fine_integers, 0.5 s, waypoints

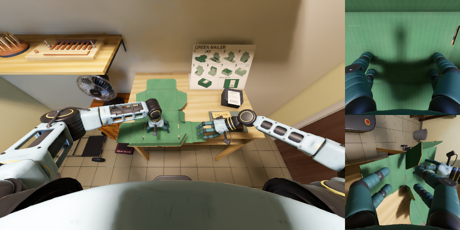R 368 -159 951, 0 75 -66, -1 66 75, 45, tips 19 -31 131, 19 30 131, -19 30 131, -19 -30 131. L 424 88 875, 0 0 -100, 0 100 0, 110, tips 18 63 131, 19 -63 131, -19 -63 131, -19 63 131. Base. Head 0 58. Camera 119 -1 1523, 53 0 -85, 0 -100 0
36816,-15908,95079,-194,28646,12883,4452,1870,-3069,13115,1857,3003,13131,-1857,3006,13128,-1857,-3037,13110,42436,8756,87463,-33,31405,-25,10978,1843,6270,13080,1857,-6328,13132,-1857,-6305,13078,-1857,6311,13107,0,0,0,10,10110

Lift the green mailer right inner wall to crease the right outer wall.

34320,-19910,87079,-210,28925,12343,4529,1869,-3074,13169,1857,3026,13154,-1857,3028,13151,-1857,-2947,13109,42366,8785,86684,27,31461,-77,9492,1942,6170,13180,1857,-5859,13229,-1857,-6247,13100,-1857,5810,13284,-69,-6,0,10,10110
